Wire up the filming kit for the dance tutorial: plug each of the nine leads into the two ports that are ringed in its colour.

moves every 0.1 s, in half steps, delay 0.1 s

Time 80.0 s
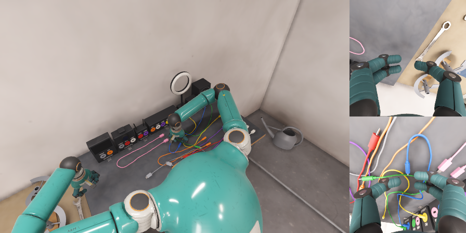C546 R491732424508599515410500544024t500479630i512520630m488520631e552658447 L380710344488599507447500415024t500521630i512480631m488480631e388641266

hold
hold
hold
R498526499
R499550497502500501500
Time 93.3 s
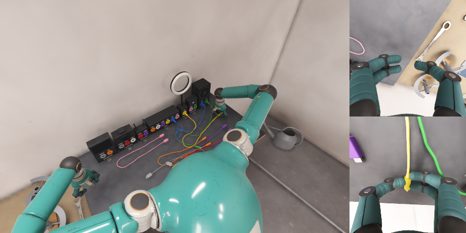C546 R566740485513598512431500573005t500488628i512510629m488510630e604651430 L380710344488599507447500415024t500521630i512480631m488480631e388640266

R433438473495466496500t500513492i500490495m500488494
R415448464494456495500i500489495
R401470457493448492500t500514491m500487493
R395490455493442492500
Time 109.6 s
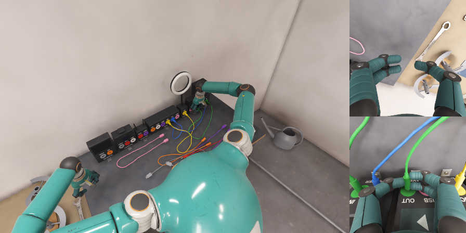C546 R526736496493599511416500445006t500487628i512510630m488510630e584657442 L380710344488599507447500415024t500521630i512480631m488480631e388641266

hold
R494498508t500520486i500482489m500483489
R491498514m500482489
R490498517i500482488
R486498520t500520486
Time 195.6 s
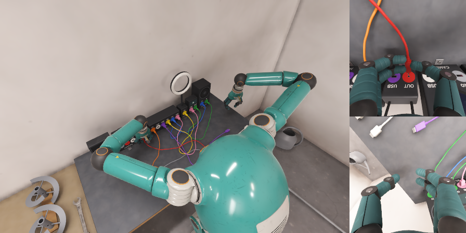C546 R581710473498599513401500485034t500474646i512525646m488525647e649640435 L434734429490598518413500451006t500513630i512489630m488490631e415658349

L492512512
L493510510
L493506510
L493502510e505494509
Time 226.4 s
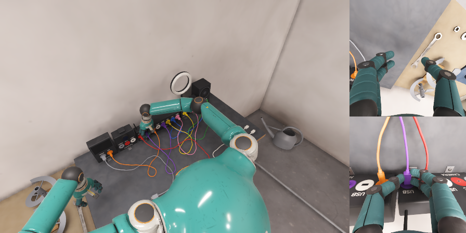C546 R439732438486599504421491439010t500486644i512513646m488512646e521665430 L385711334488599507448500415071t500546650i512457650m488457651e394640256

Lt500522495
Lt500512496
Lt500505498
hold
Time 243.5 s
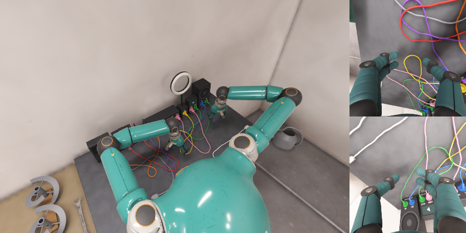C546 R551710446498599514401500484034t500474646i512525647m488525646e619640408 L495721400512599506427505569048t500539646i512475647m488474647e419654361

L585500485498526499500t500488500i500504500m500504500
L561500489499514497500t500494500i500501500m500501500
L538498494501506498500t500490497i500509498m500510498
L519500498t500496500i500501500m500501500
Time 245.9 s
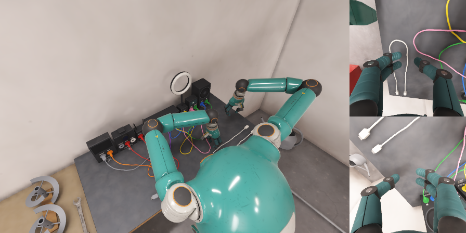C546 R581710460498599514401500484034t500474646i512525647m488525646e648640422 L543721411513599503441506580025t500522646i512479647m488480647e464654383

B495462500
B495462500
B495461500
B495461500
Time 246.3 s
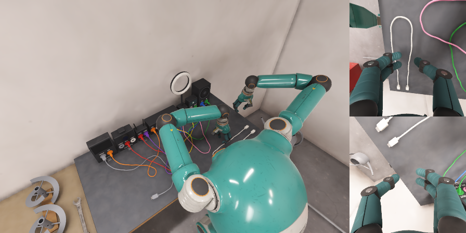C546 R596710468497599514401500484034t500474646i512525647m488525646e663640429 L558721419513599503441506580025t500522646i512479647m488480647e479654390

B495460500
B495461500
B494462500
B494462500
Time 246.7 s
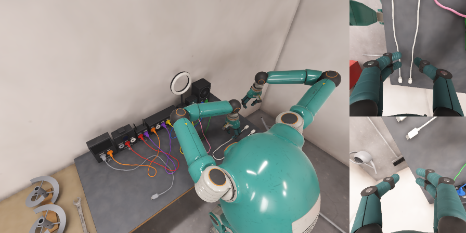C546 R612710476497599514401500484034t500474646i512525647m488525646e678640437 L574721427513599503441506580025t500522646i512479647m488480647e494654398

B495463500
B495464499
B495465499
B496467500
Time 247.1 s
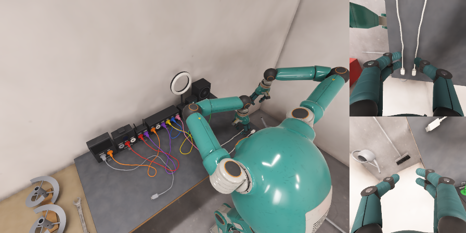C546 R626710483498599514401500484034t500474646i512525647m488525646e693640444 L589721434513599503441506580025t500522646i512479647m488480647e509654405

B496469500
B496471500
B496473500
B497475500
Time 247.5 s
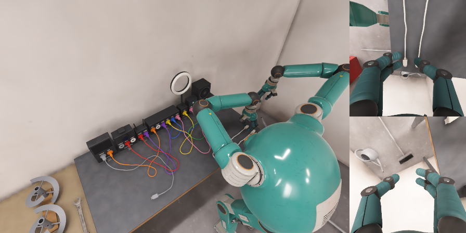C546 R639710489497599514401500484034t500474646i512525647m488525646e706640450 L601721440513599503441506580025t500522646i512479647m488480647e522654411

B497477500
B497480500
B497483500
B498486500
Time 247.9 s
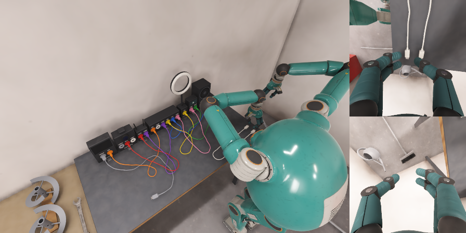C546 R647710493497599514401500484034t500474646i512525647m488525646e715640454 L610721444513599503441506580025t500522646i512479647m488480647e531654416

B499488500
B499491500
B499495500
B500498500
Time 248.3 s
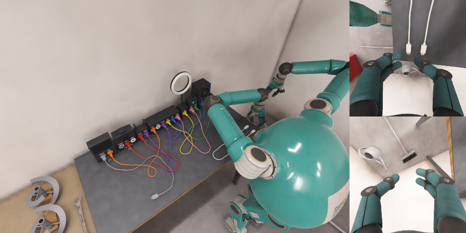C546 R652710495497599514401500484034t500474646i512525647m488525646e720640457 L614721446513599503441506580025t500522646i512479647m488480647e536654418

hold
hold
hold
hold
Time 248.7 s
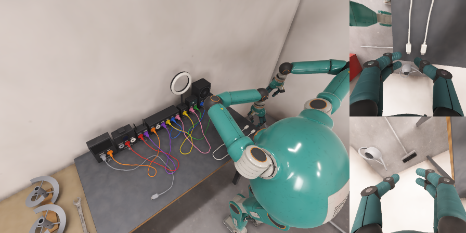C546 R652710495498599514401500484034t500474646i512525647m488525646e720640457 L614721446513599503441506580025t500522646i512479647m488480647e536654418

hold
hold
L498518499
L499534497
L499536497500498500500
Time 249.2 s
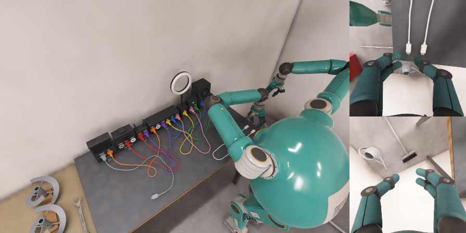C546 R652710495498599514401500484034t500474646i512525647m488525646e720640457 L614722446513599503441506580025t500522646i512479647m488480647e536655418

L496528498
L498518499
hold
L500502500
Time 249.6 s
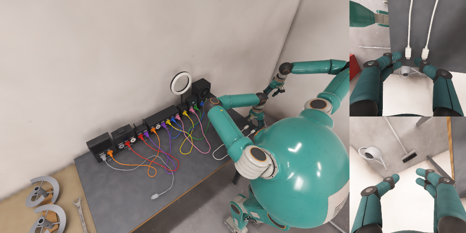C546 R652710495498599514401500484034t500474646i512525647m488525646e720640457 L613728446513599503440506580025t500522646i512479647m488480647e536659419

hold
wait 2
L505518503
L509536504
L507544503
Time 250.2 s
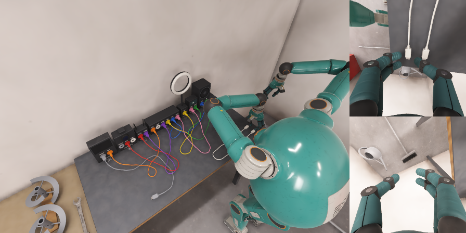C546 R652710495498599514401500484034t500474646i512525647m488525646e720640457 L614730446513599503440505580025t500522646i512479647m488480647e536660419

L505544503500498500500
L502536501
L500528500t500495500i500504500m500504500
L500520500t500494500i500505500m500505500
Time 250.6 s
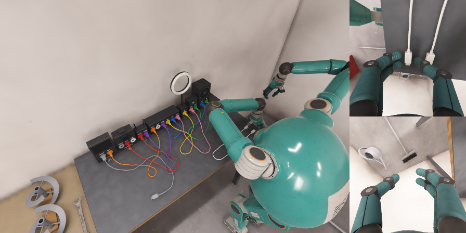C546 R652710495498599514401500484034t500474646i512525647m488525646e720640457 L615739446513599503439506579025t500522646i512479647m488480647e538666420

L500516500m500505500
L500510500t500494500i500505500m500505500e504498502
Lt500495500i500505500m500505500
Lt500499500i500501500m500501500
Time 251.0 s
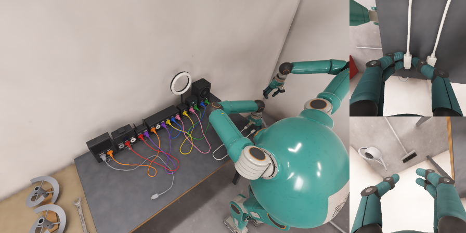C546 R652710495498599514401500484034t500474646i512525647m488525646e720640457 L615742447513599504439505579015t500516646i512484647m488484647e539667420

Lt500488494i500509496m500510496
L501508498t500476487i500518491m500519491
Lt500468481i500525488m500525487
Lt500470482
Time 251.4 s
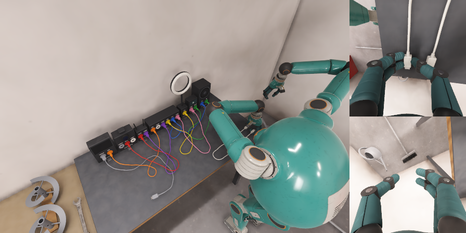C546 R652710495498599514401500484034t500474646i512525647m488525646e720640457 L615742447513599504439505579011t500514645i512486646m488486646e539667420

hold
hold
L498482499t500471483
L493458501500498500500
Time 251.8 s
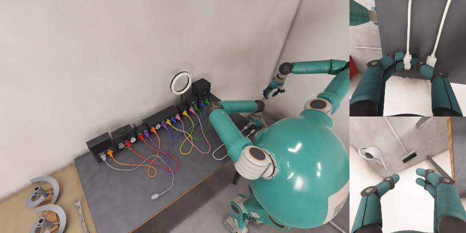C546 R652710495498599514401500484034t500474646i512525647m488525646e720640457 L615742447513599503439505579010t500513644i512486646m488486646e539667420

L477438507502484501500t500473485i500523489m500523489
L457434511500468500500t500478489i500518492m500518492
L428436521500448500500t500480490i500517493m500517493
L406444526498432499500
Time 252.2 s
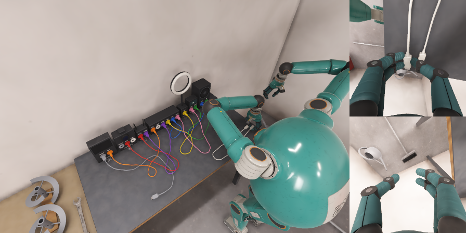C546 R652710495497599514401500484034t500474646i512525647m488525646e720640457 L610731448512599505430505572010t500513644i512486646m488486646e534660418

L398464529498422499500t500479490e434468462
L397484531500420500500e440476463
L400494530500420500500e446486464
L400498530500420500500e452494466
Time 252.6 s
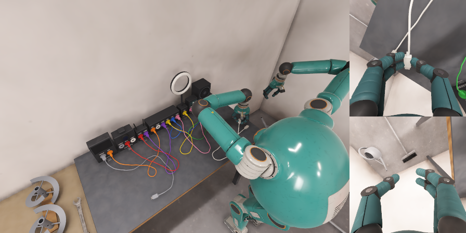C546 R652710495497599514401500484034t500474646i512525647m488525646e720640457 L588722454509599511403506524011t500514644i512486646m488486646e519653410

L393494534500420500500e457490464
L392496531500426500500
L400494530500440500500
L416500524499458502500
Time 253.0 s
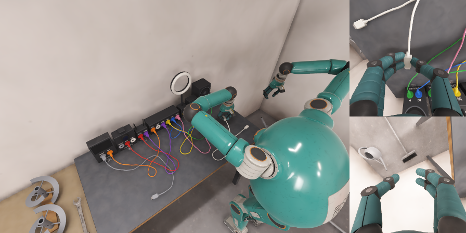C546 R652710495497599514401500484034t500474646i512525647m488525646e720640457 L565721461503599514406507466011t500514644i512486646m488486646e509652402

L438496519501474503500
L461496512502488501500
L481498507
hold
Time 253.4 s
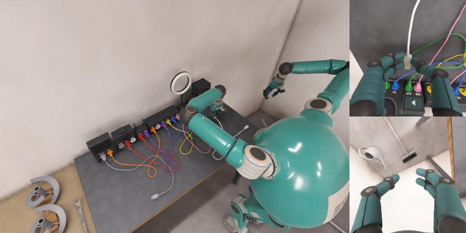C546 R652710495498599514401500484034t500474646i512525647m488525646e720640457 L550721465499599514416507446011t500514644i512486646m488486646e505652398

hold
hold
hold
B500502500
B501505500
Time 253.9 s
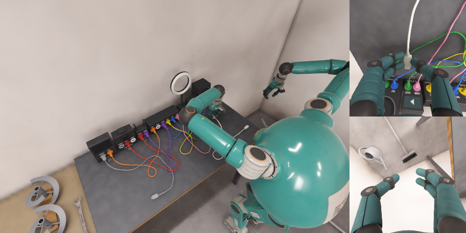C546 R652710495497599514401500484034t500474646i512525647m488525646e720640457 L549721465499599515416507446011t500514644i512486646m488486646e505652398

B502508500
B502511500
B502513500
B502516500
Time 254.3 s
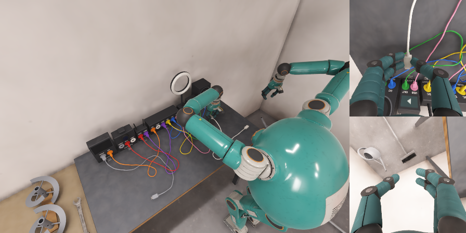C546 R648710494497599514401500484034t500474646i512525647m488525646e717640456 L546721464499599515416507446011t500514644i512486646m488486646e502652397

B503518500
B503520500
B504522500
B504524500
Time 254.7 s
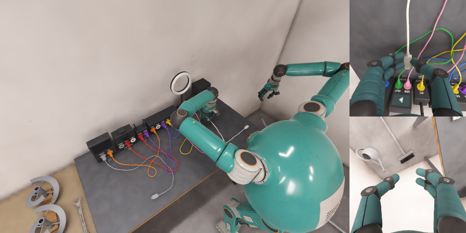C546 R641710490498599514401500484034t500474646i512525647m488525646e710640452 L538721460499599515416507446011t500514644i512486646m488486646e495652393

B505527500
B505528500
B505530499
B505532499
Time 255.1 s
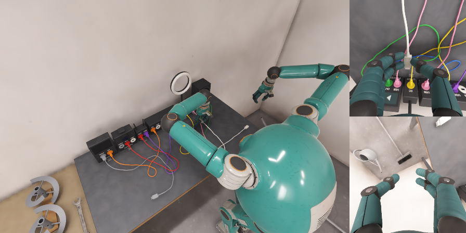C546 R630710485498599514401500484034t500474646i512525647m488525646e700640448 L527721456499599515416507446011t500514644i512486646m488486646e484652389

B505534500
B506535500
B506536500
B506536500
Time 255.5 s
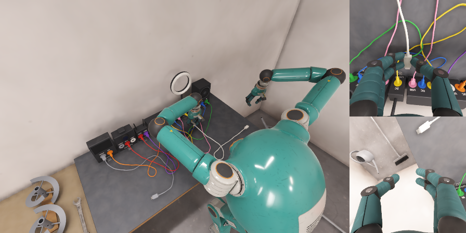C546 R616710479498599514401500484034t500474646i512525647m488525646e686640441 L514721449499599515416507446011t500514644i512486646m488486646e471652383

B506537500
B507539500
B507539500
B506540500
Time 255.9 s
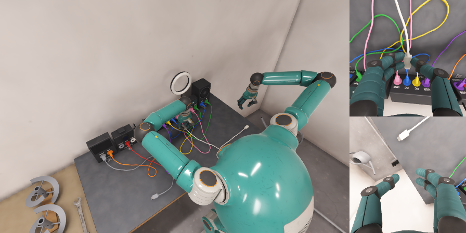C546 R601710472497599514401500484034t500474646i512525647m488525646e671640435 L498721442499599515416507446011t500514644i512486646m488486646e456652376

B506540500
B507539500
B507540499
B507539499
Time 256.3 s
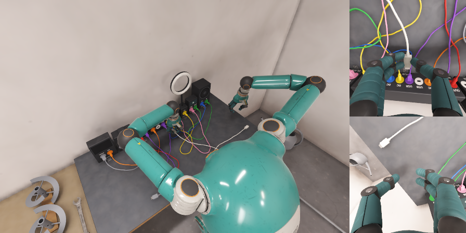C546 R585710465498599514401500484034t500474646i512525647m488525646e655640427 L482720435499599515416507446011t500514644i512486646m488486646e439652369

B506539500
B506538500
B506538500
B506537500
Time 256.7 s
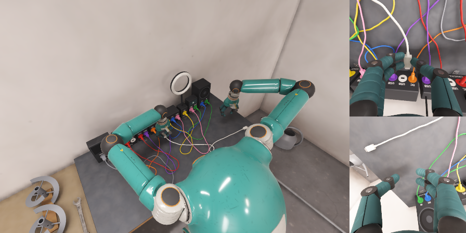C546 R569710457498599514401500484034t500474646i512525647m488525646e639640420 L467721428499599515416507446011t500514644i512486646m488486646e424652362

B506535500
B506534500
L502500501 B506533500
B505531500
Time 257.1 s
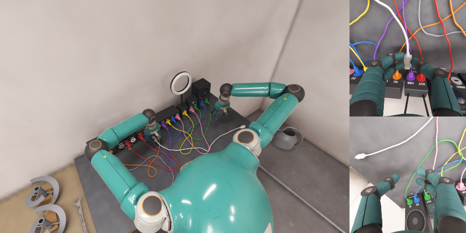C546 R555710451498599514401500484034t500474646i512525647m488525646e625640414 L452721422499599515416507446011t500514644i512486646m488486646e409652355

B505529500
B504527500
Lt500480491i500518492m500518492 B504525500
B504524499
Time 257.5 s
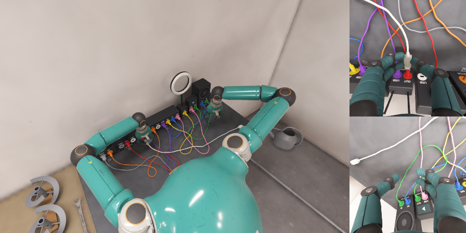C546 R543710446498599514401500484034t500474646i512525647m488525646e613640408 L441721417499599515416507446011t500514644i512486646m488486646e397652350

B504521499
B503519500
B503516500
B502514500
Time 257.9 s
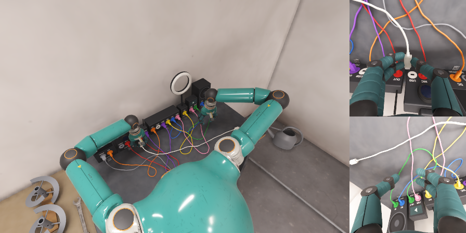C546 R535710442498599514401500484034t500474646i512525647m488525646e604640404 L432721413499599515416507446011t500514645i512486646m488486646e389652346

B502511500
B501509500
B501506500
B501504500
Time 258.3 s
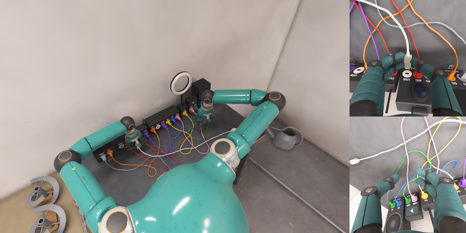C546 R531710440498599514401500485034t500474646i512525647m488525646e599640402 L428721411499599515416507446011t500514645i512486646m488486646e384652344

hold
hold
hold
hold
